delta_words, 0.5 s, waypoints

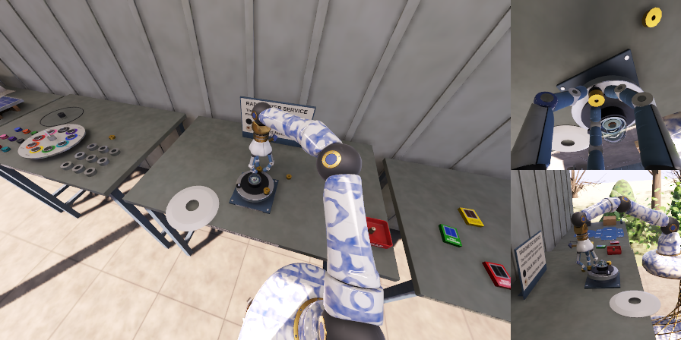R 18 586 538, -3 99 -12, 30 -11 -95, 31, tips 0 -23 146, 21 12 147, -21 12 147. Base. Head 17 48. Camera 673, 0 74 67, 100 0 0

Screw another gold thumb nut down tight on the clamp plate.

R down 1 near 1 tipnear 1 cw 28 tipright 3 close 25t500506501i495497499m507496500 B500500500 E499500
